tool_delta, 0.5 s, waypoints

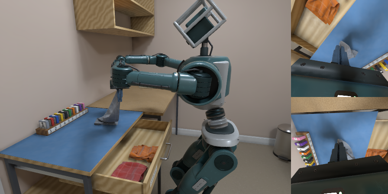R -213 291 1298, -17 98 6, 98 18 -8, 2. L -162 306 1041, -4 100 3, -98 -4 -20, 2. Base. Camera 1303, -1 27 96, 100 2 0

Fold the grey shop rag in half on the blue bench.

R461526441492498509498 L545526437501501523498 B500500500
